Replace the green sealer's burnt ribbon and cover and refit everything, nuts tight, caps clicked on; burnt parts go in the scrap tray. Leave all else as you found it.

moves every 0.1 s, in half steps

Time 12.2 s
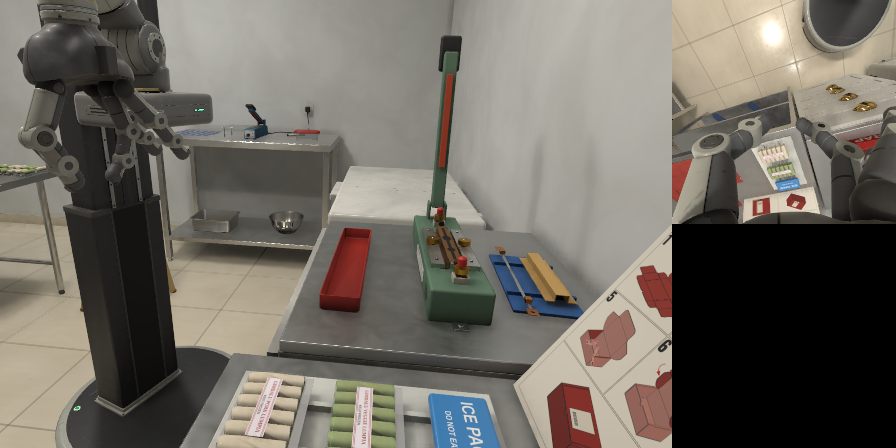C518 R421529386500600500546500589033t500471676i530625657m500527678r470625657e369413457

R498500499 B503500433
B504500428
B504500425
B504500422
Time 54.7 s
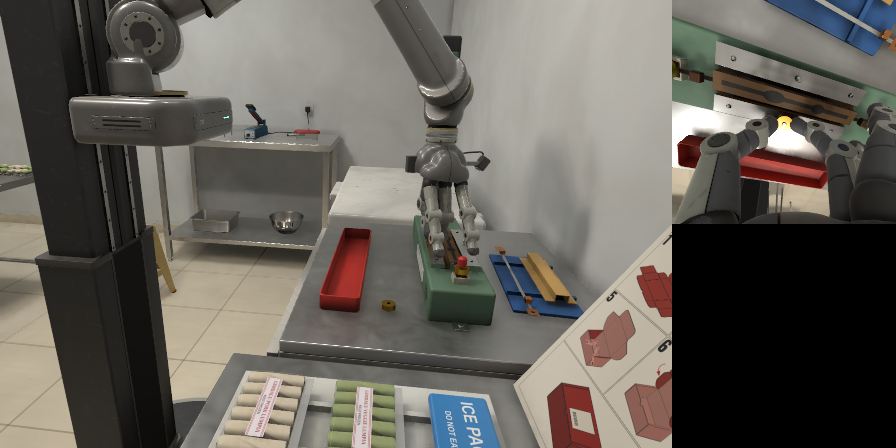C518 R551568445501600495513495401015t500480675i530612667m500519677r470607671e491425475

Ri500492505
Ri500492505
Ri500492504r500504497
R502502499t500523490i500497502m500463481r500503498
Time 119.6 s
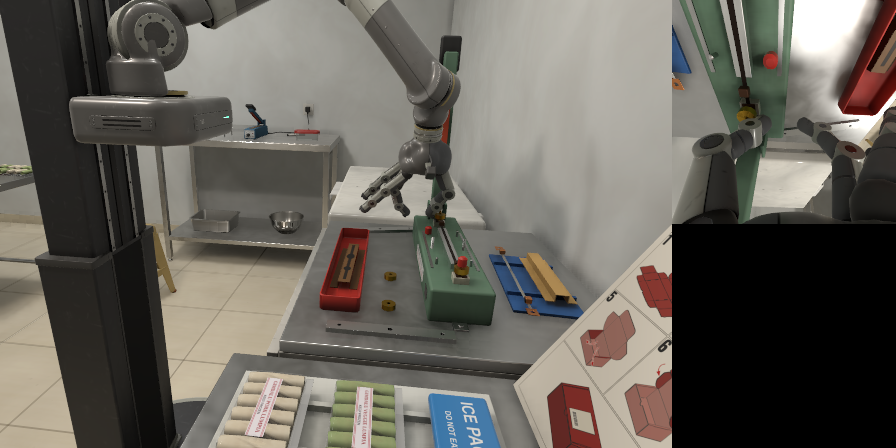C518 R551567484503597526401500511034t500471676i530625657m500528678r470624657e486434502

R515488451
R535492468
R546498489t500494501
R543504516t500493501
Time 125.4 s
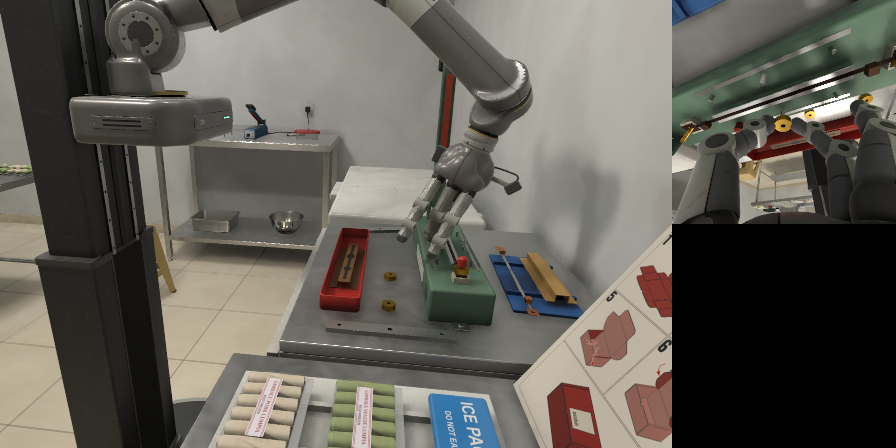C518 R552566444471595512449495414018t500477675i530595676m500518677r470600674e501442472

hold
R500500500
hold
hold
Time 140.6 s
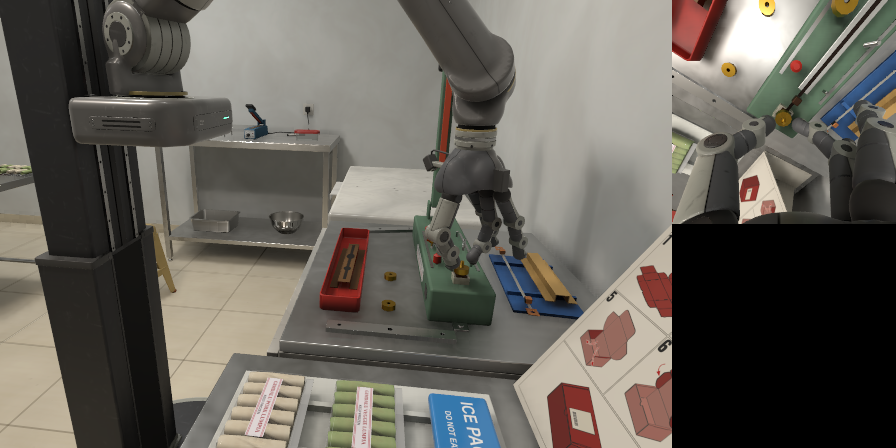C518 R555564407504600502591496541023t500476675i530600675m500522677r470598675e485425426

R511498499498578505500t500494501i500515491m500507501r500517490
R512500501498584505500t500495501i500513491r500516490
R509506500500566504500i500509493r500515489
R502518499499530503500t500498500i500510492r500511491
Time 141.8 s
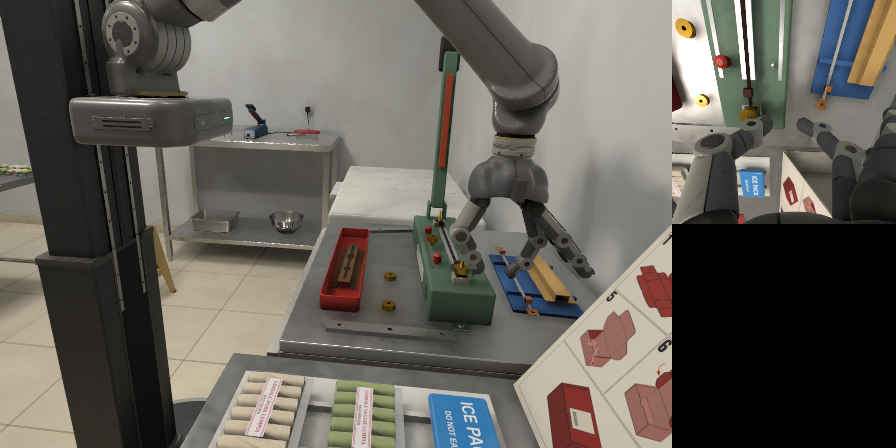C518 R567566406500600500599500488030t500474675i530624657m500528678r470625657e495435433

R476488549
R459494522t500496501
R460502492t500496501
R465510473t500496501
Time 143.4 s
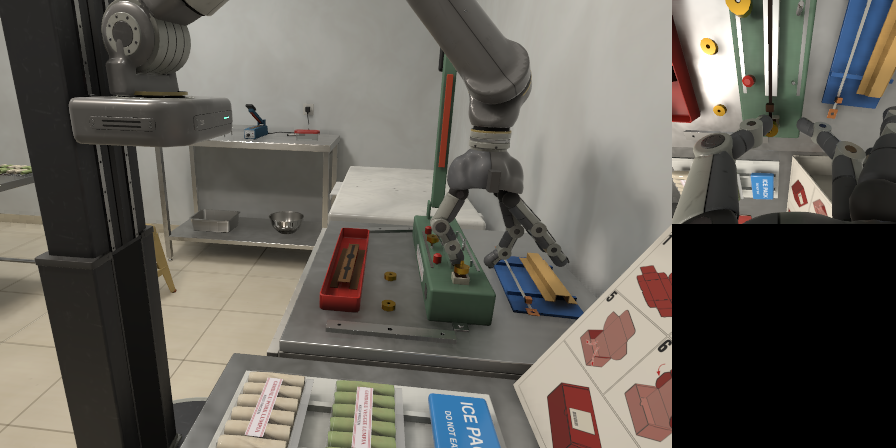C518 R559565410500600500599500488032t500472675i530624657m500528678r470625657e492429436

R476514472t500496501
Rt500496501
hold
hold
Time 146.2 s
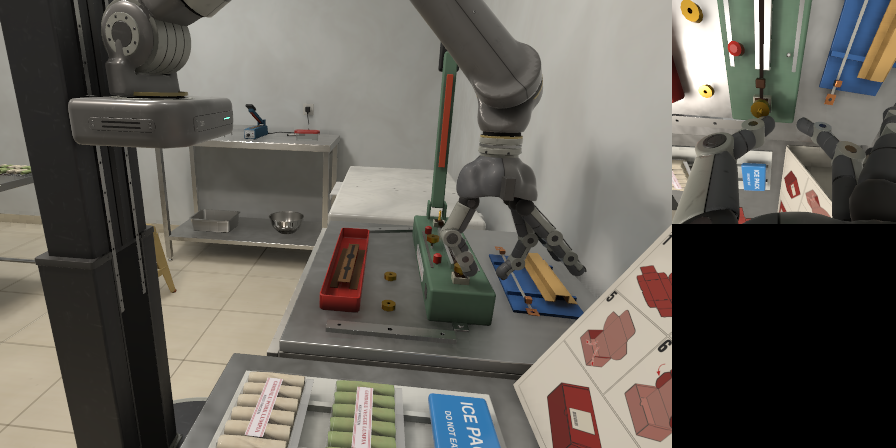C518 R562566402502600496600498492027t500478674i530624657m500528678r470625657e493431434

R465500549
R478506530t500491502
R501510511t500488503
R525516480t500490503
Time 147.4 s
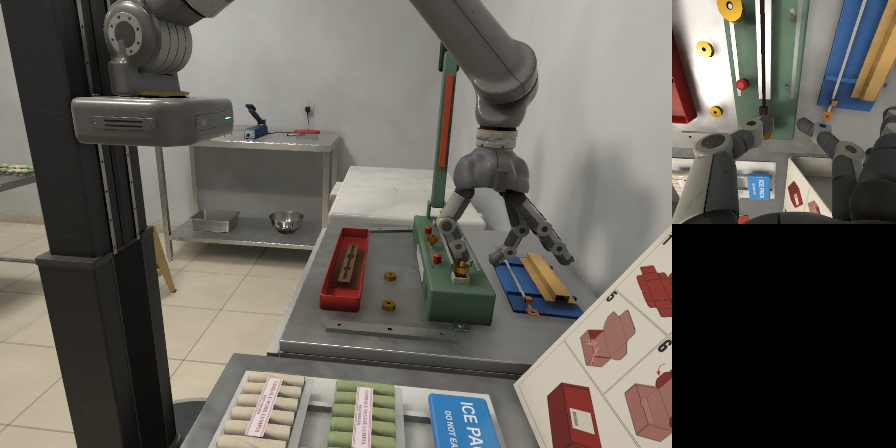C518 R562565412500600499599500489033t500472676i530624657m500528678r470625657e493431436

R463512472
R480514458
R504508457t500499500
R523502467t500501499
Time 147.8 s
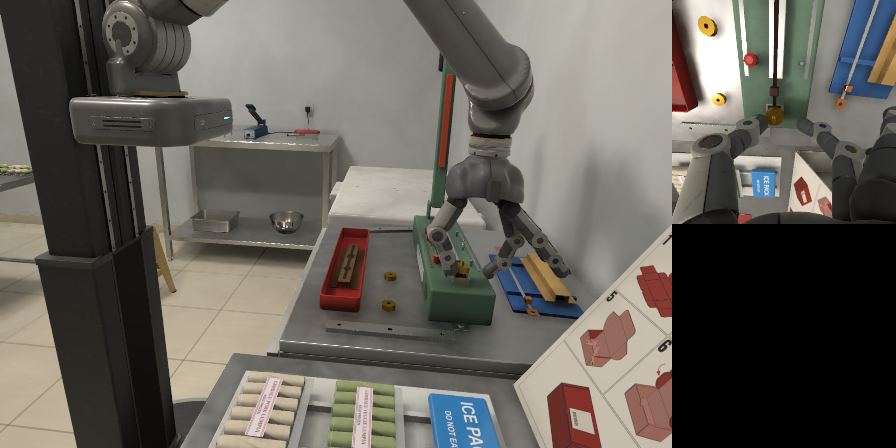C518 R559567403500600500599500489039t500466677i530624657m500528678r470625657e492430432

R539498479t500502499
R542500502t500504498
R537500528
R522496545t500504499
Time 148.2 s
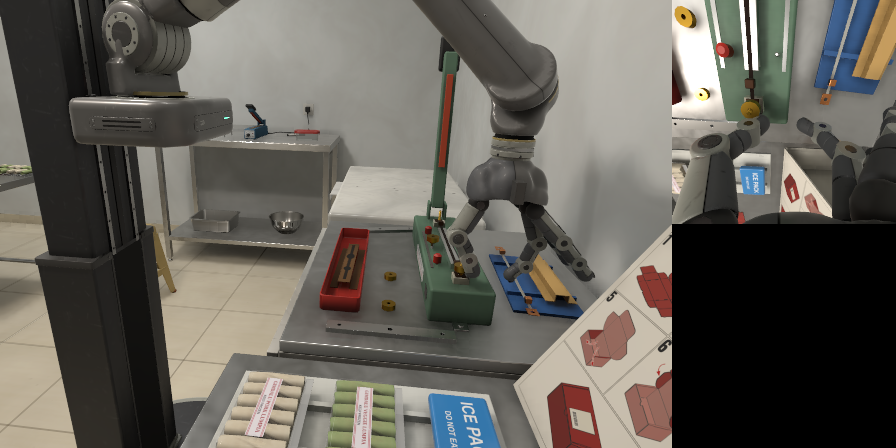C518 R566567402500600499599500489033t500471675i530624657m500528678r470625657e495435432

R503490560
R477490551
R460496526t500495501
R457502496t500495501
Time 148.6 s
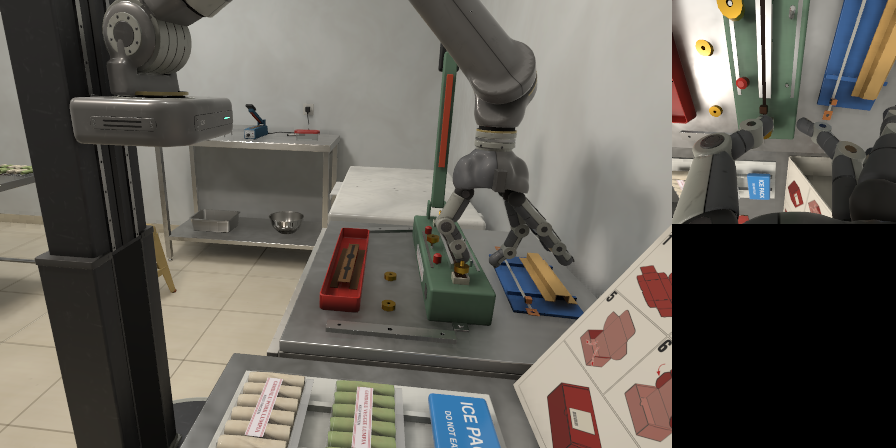C518 R561565411500600500599500489032t500472675i530624657m500528678r470625657e493430436

R463510474t500494501
R471504472501500497500t500495502
R477488483500500491500
R483478498498518492500t500502500i500499501m500495499r500499501
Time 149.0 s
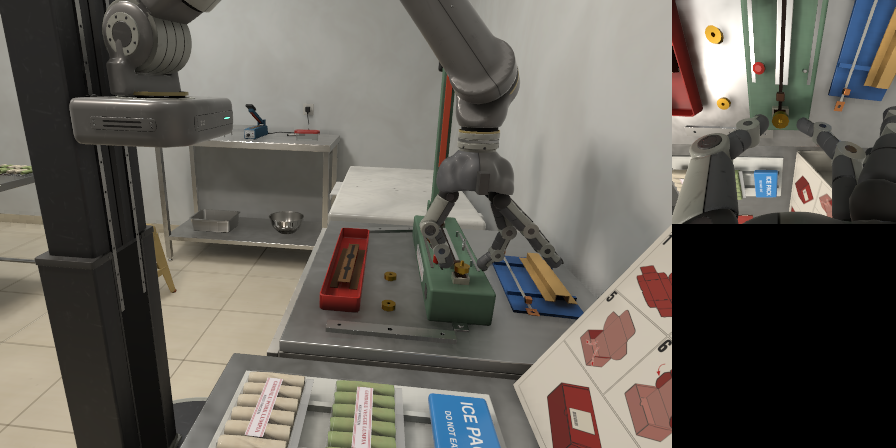C518 R555564406504600500599496486037t500467676i530624657m500528678r470625657e489426433

R490486503498552496500t500507498i500496504m500490497r500495504
R499498503499572498500t500504499i500501500m500499500r500500499
R503502501500578500500t500508498i500498501m500491498r500499501
R500500500500560500500t500500501i500501498m500505502r500503498
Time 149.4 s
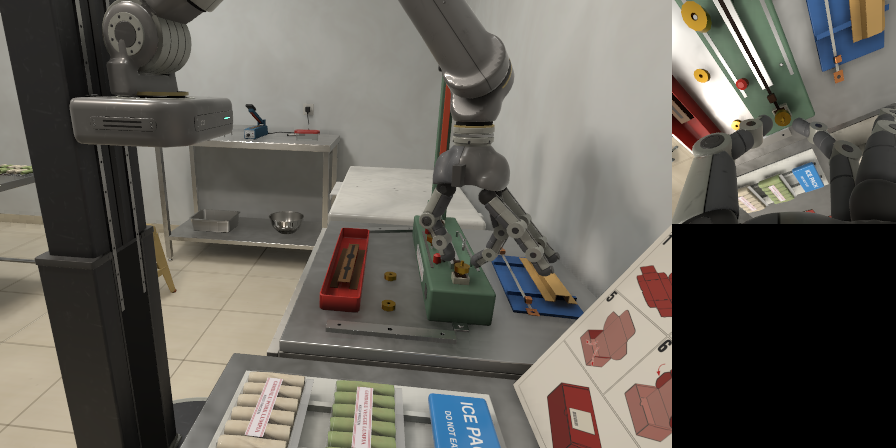C518 R555563407504600497579495438023t500474675i530621660m500520676r470623658e489424440

R500500500500528500500i500503497
R500500500i500503497
hold
Ri500503497
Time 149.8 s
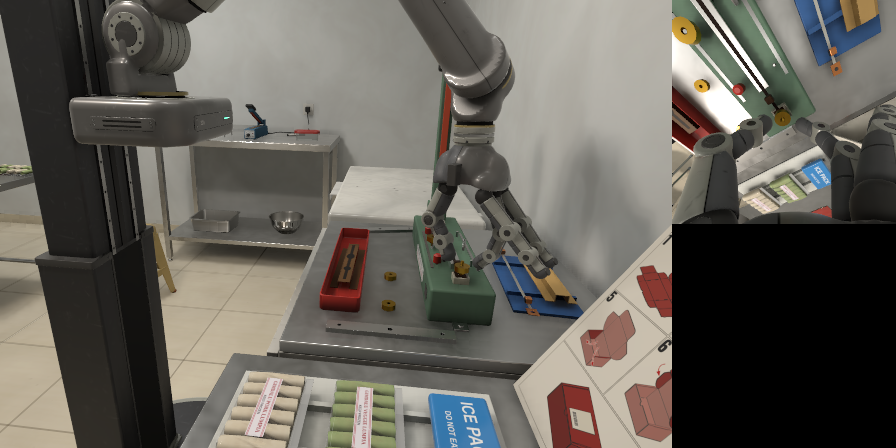C518 R555563407504600497574495433031t500472676i530619662m500526678r470625657e490424442

Ri500503497
Ri500503497
Ri500503497
Ri500504497
R500508500
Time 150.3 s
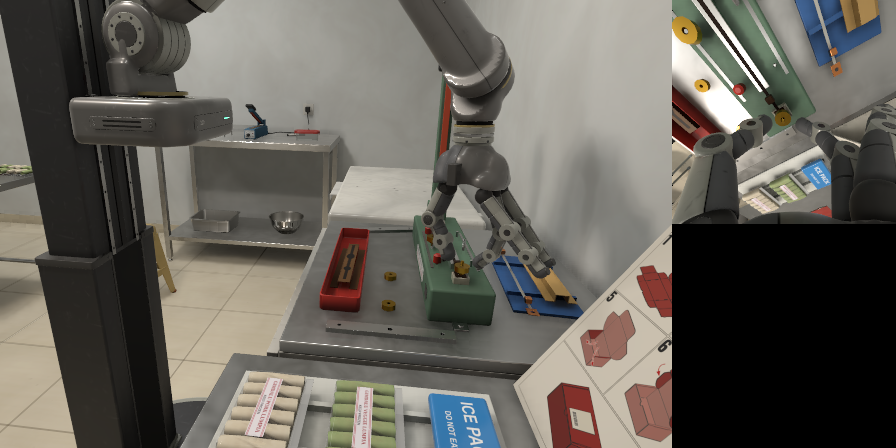C518 R555563407504600496575495434031t500472676i530617663m500526678r470625657e490424442

R500520500i500505495
R500522500t500505500i500506494m500495500
R500514500
Rt500506500m500495500
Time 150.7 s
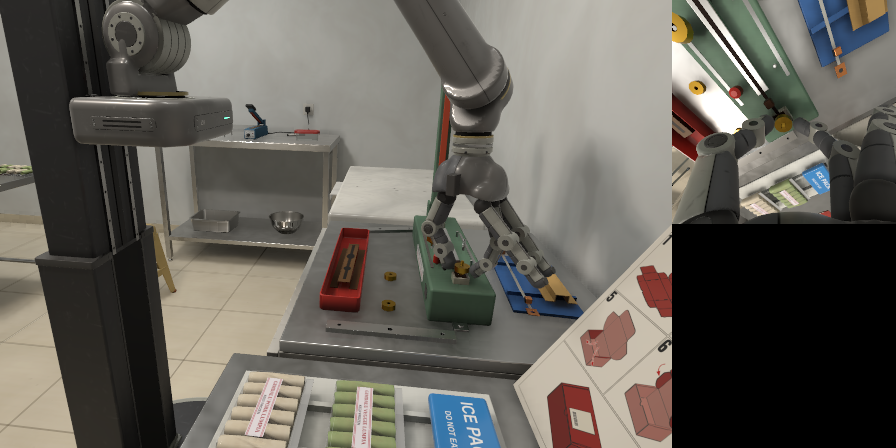C518 R555567407504600497575495434024t500475676i530619662m500522678r470625657e492427442

Rt500505500m500495500
R499500498t500500499m500494500
Rt500504498i500505496m500493497r500499501
Rt500509497i500501499m500488495r500496504
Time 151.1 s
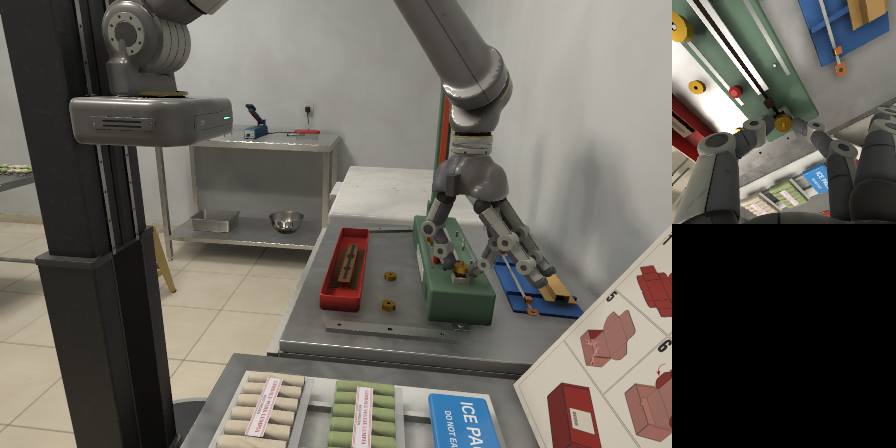C518 R555567407504600497575495434020t500476676i530620661m500520678r470624658e492427442

Rt500513496i500497503m500484493r500492507
Ri500493506r500491507
R500498500t500512496i500493505m500484494r500492507
R500494500i500493505r500492506
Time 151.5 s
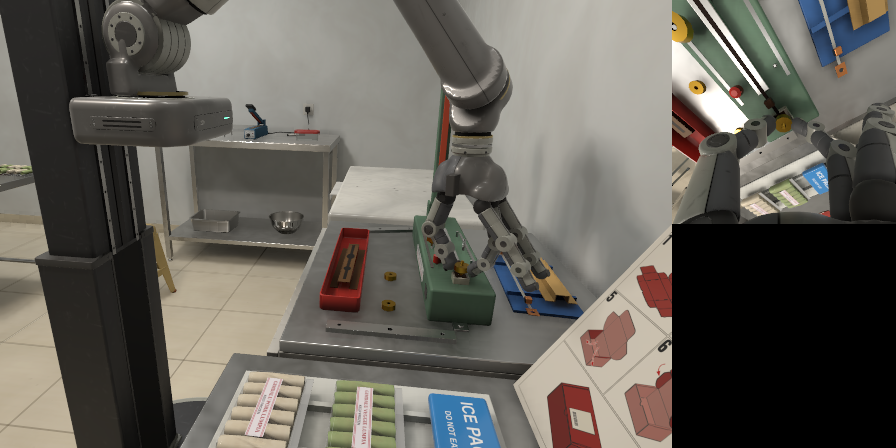C518 R555567407504600497575495434018t500478676i530610669m500519678r470614666e492427442

R500492500r500492505
R500492500r500492505
R500488500i500501499
R500480500r500494503
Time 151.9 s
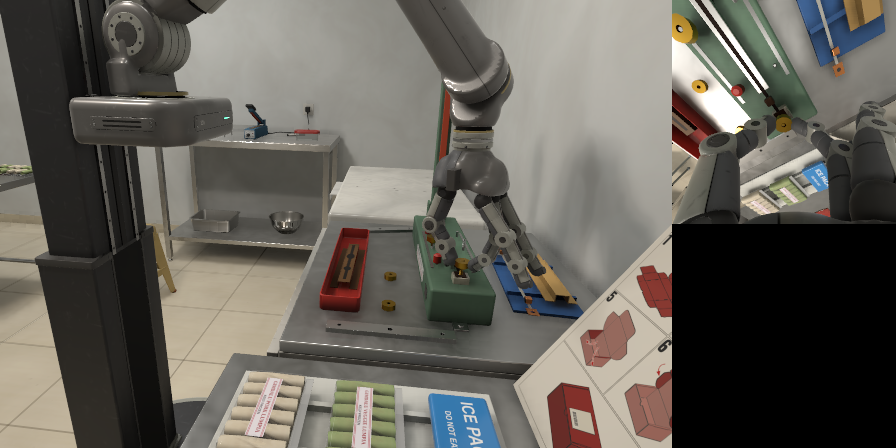C518 R555565407504600497574495434018t500478676i530605672m500519678r470605671e491425442

R500474500
R502470504500502500500r500495503
R511464528500512500500r500494503
R521462559500524500500e499484557
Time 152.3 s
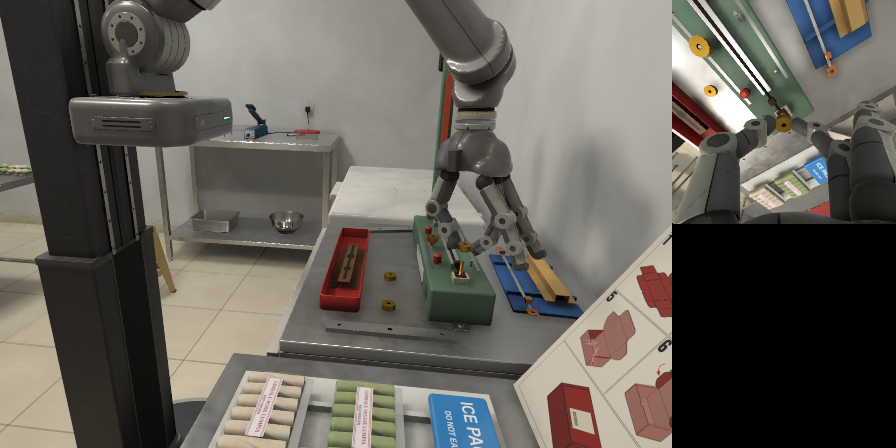C518 R556557411504600496570494429018t500478676i530603673m500519678r470598675e489422445

R529474589500536500500
R534492606498544501500
R536502610499546503500r500498501
R536506605500544500500
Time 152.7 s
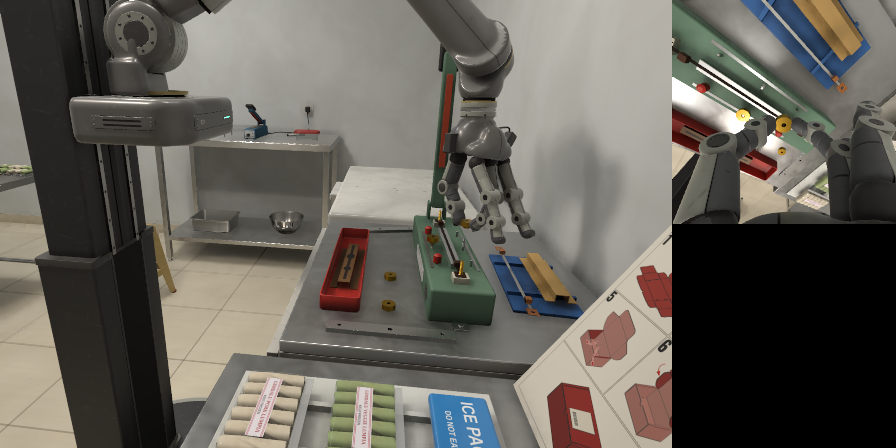C518 R564555434502600495543495410018t500478676i530603673m500519678r470596676e491423463

R528526578500532500500
R515546544500518500500
R507542517
R502522504502502499500
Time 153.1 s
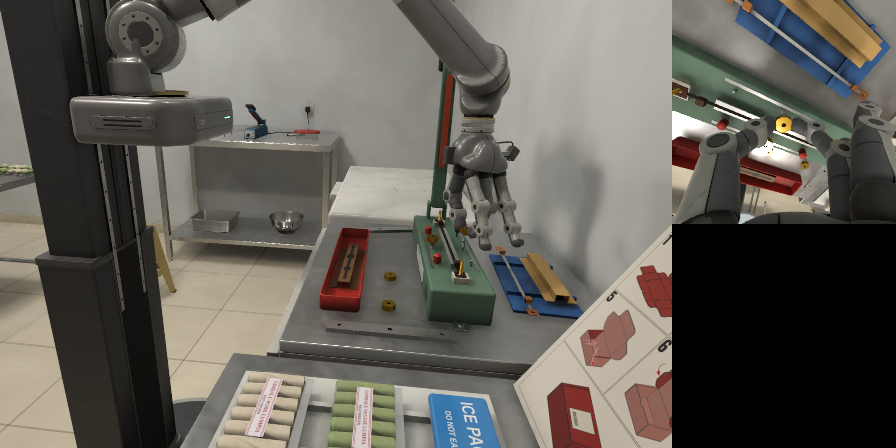C518 R567563443501600495531495405018t500478676i530603673m500519678r470595677e495430471

R498508501
R499506498
hold
hold
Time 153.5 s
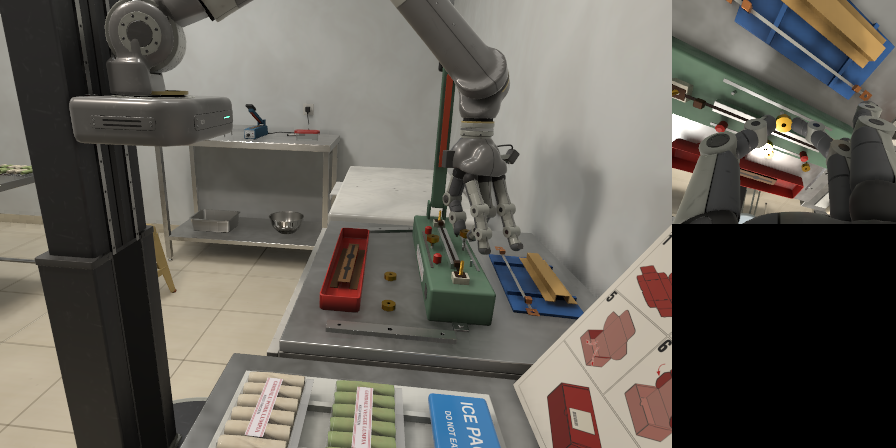C518 R567564443501600495531495405018t500478676i530603673m500519678r470595677e496430470

hold
hold
hold
R498500501
R496502502
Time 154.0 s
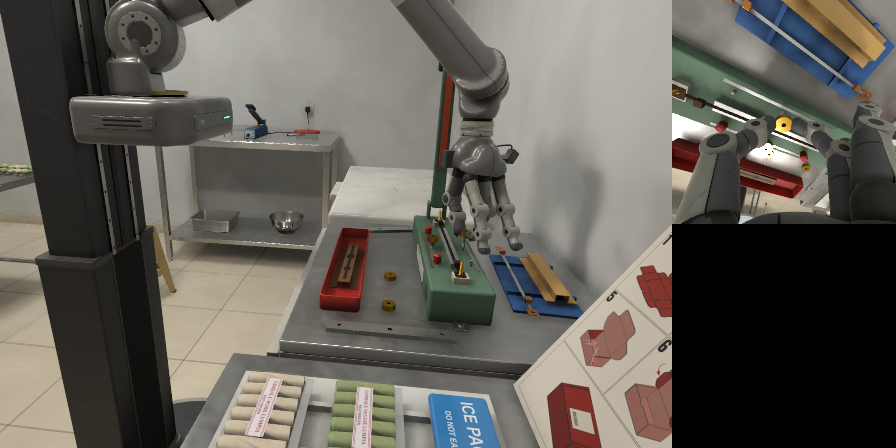C518 R567564443501600495531495405018t500478676i530603673m500519678r470595677e495430470

hold
R501504502
R500504500
R500506500
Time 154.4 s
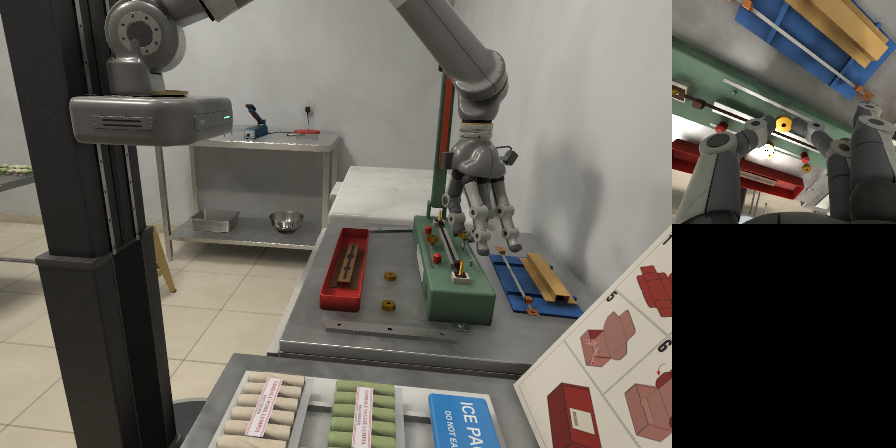C518 R567565443501600495531495405018t500478676i530603673m500519678r470595677e496431471

R500506500
R500506500
R500504500
hold
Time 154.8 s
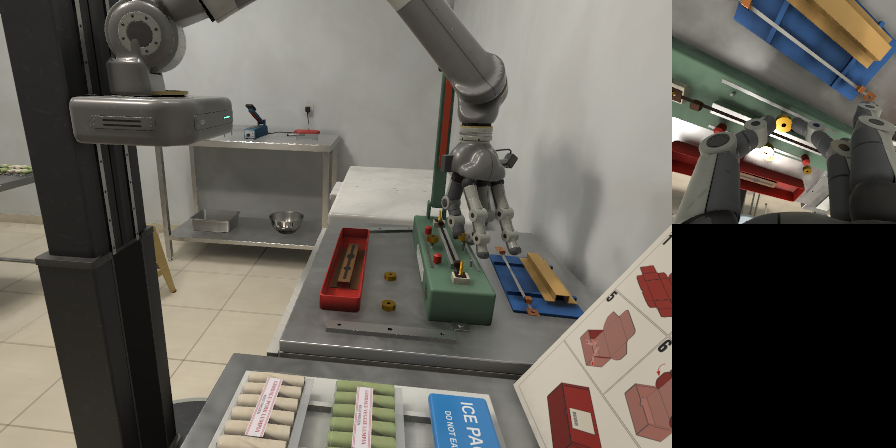C518 R567567443501600495531495405018t500478676i530603673m500519678r470595677e496431470

hold
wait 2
R499504498
R499508498t500509497i500504498m500487495
R500508500t500503499i500501499m500496499
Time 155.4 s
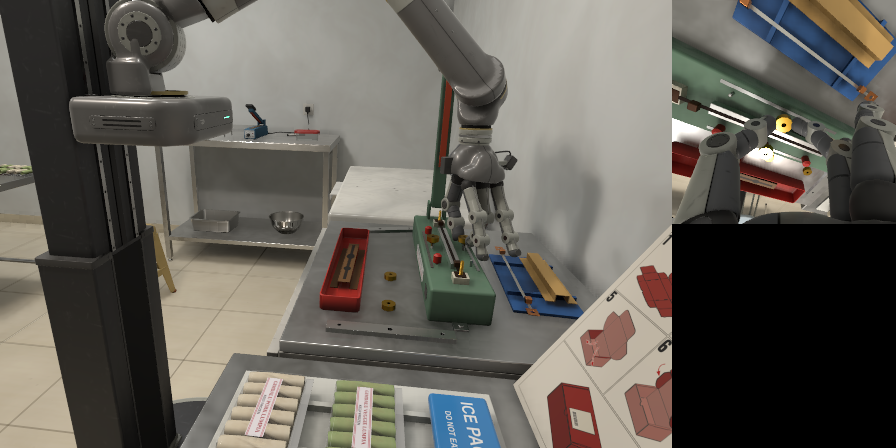C518 R567568443501600495531495405018t500478676i530604673m500520678r470595677e497432470

R500504500t500499500i500499500m500501500
Rt500498500m500502500
Rt500497500m500503500
Rt500497500i500501500
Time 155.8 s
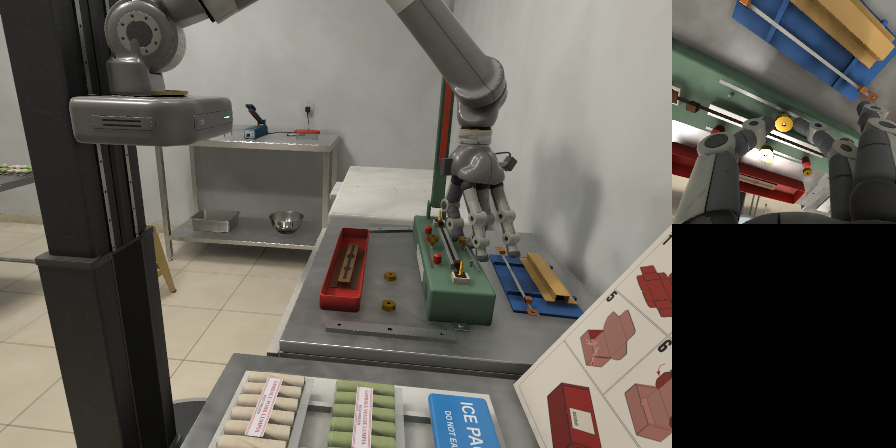C518 R567568443501600495531495405024t500475676i530603673m500523678r470595677e497432470

R500500500i500504498m500502500r500504498
R500494500500502500500t500501500i500520485m500499500r500530480
R497464495500514500500t500504499m500494498r500528482
R494434485500530500500t500503500i500516487m500496500r500520485
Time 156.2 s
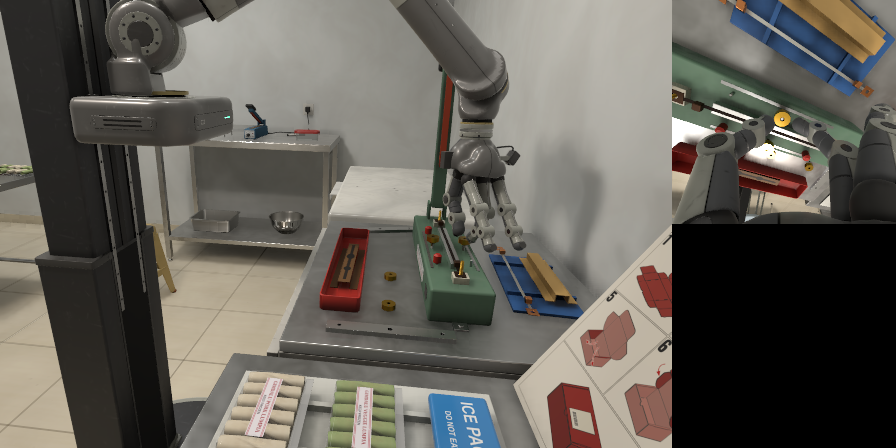C518 R566563442501600495523495403021t500476676i530617664m500520677r470621660e496430471

R487446471500560500500t500503499m500495499r500506495
R483478459498586501500t500507498i500503498m500490497r500498502
R482498453498598501500t500502500i500505496m500498500r500503497
R483500452498600501500t500499501m500504502
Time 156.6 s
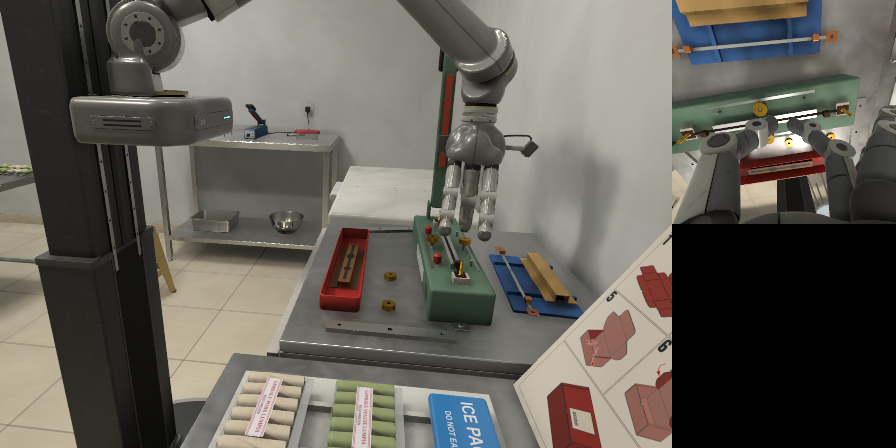C518 R563558433498600495459494409012t500480675i530622659m500515677r470622659e494429474

R481500451498600501500t500498501m500506502
R481500451500598500500i500502498
R481500451500598500500
R481502451499598503500i500503497
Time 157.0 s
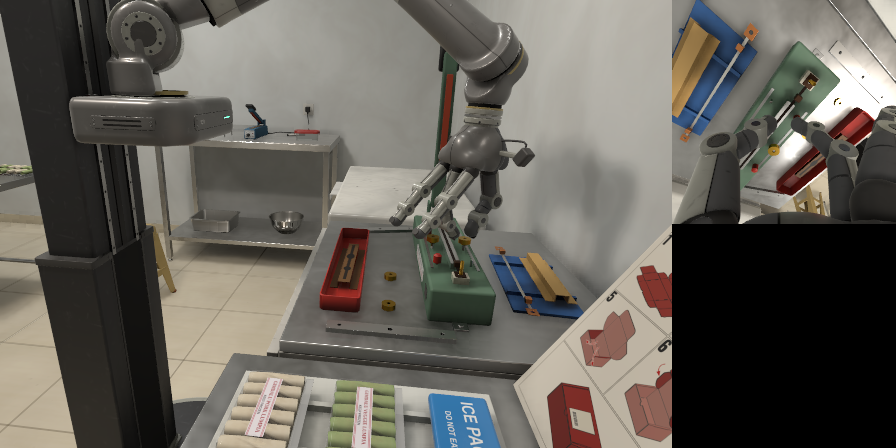C518 R559558424495600497411494454018t500478676i530622659m500520678r470624657e497434476

R483506455499594503500
R484510461500584500500
R489508474500550500500
R495502491500516500500
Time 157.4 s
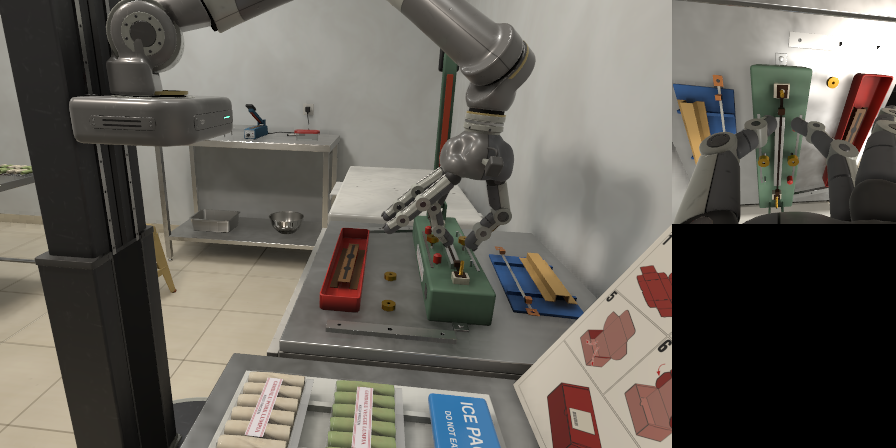C518 R555559416493600501401493511018t500478676i530622659m500520678r470625657e500440475

hold
hold
hold
R499500498
hold
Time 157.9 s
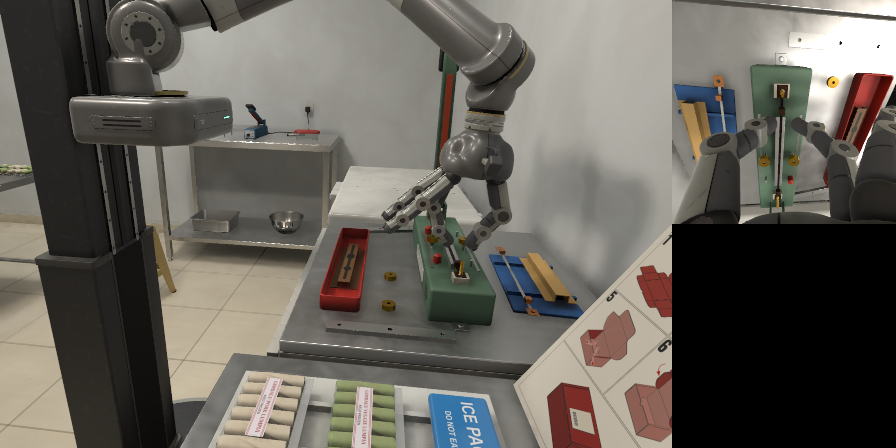C518 R555559415493600501401493512018t500478676i530622659m500520678r470625657e500440475

hold
R500514500
R500528500
R499534498
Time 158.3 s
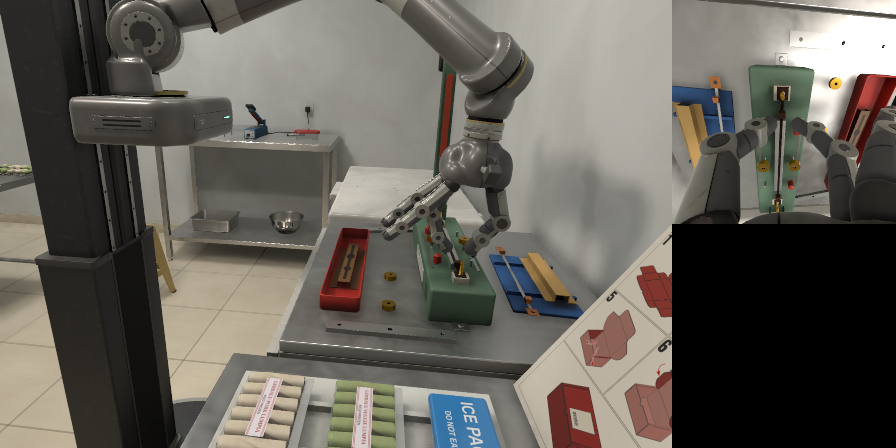C518 R555563415493600501401493512018t500478676i530622659m500520678r470625657e501442475

R499532498
R500530500
R500524500t500503500i500502498m500496500
R500514500t500504500m500495500
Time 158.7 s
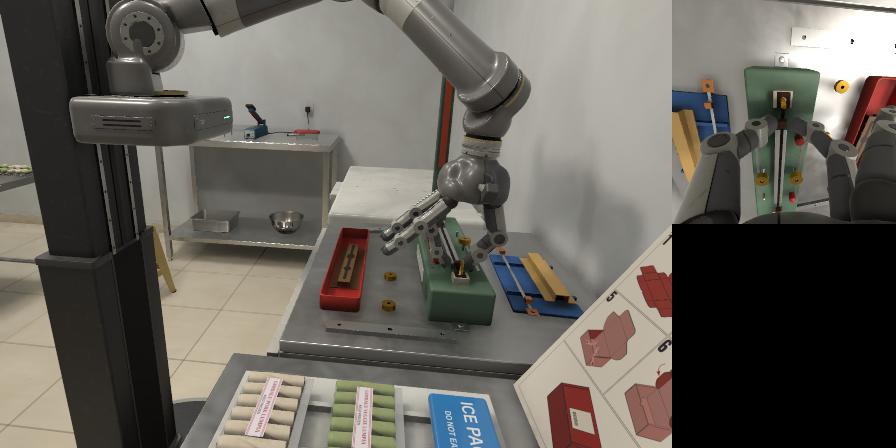C518 R555569415493600501401493512015t500479676i530622660m500518678r470625657e503446474

R500506500t500504500m500495500
Rt500504500m500495500
Rt500499500m500495500
Rt500501500m500499500
Rt500514494i500501499m500480490r500497503
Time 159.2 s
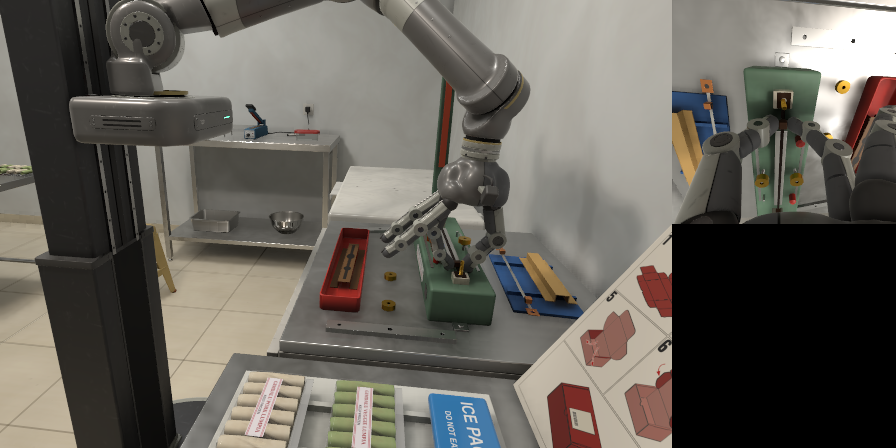C518 R555569415493600501401493512010t500481676i530621660m500514679r470625657e503446474

Rt500527486i500498502m500462476r500493506
R500498500504500500500t500536479i500494504m500450463r500493506
R500494500511500499500i500492506m500451464r500492506
R499492498511500499500i500492506r500492506
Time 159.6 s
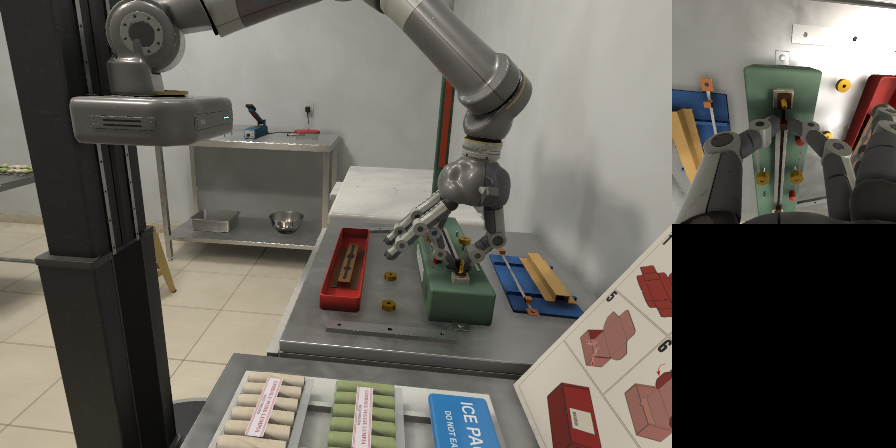C518 R555569415493600503401493512004t500484674i530616664m500512677r470618662e503445472

R499490498506500499500t500533481i500492505r500492506
R498486501i500492505r500492505
R498484501i500493504r500492505
R500482500i500492504r500492505
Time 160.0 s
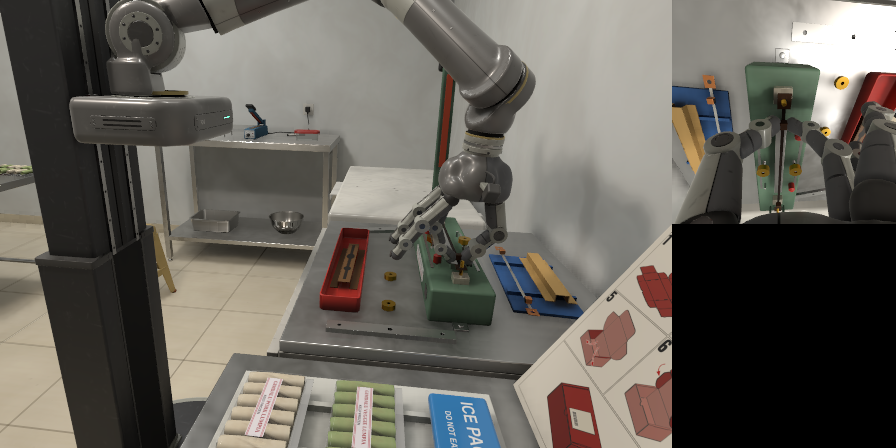C518 R555566415494600507401493512004t500484674i530606671m500512677r470607670e502443470

R500480500r500492505
R500474500i500494503r500494503
R498474501i500494503r500497501
R500484500
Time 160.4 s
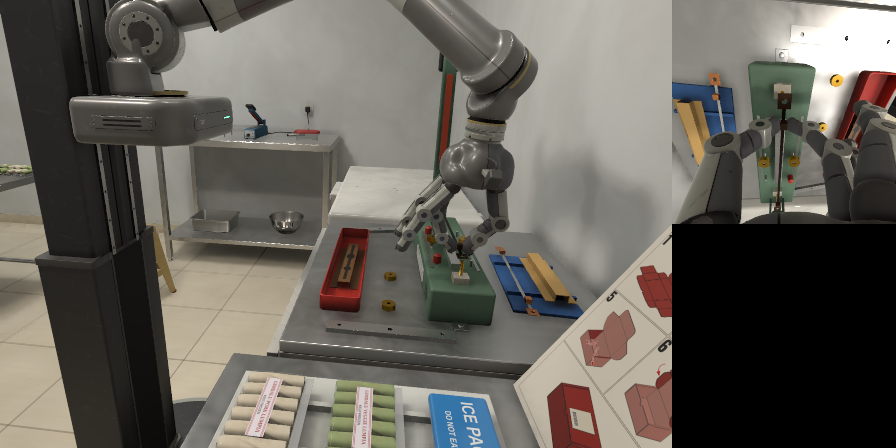C518 R555561415494600507401493512004t500484674i530598675m500512677r470599675e501440471

Rr500497501
hold
Rr500496502
hold
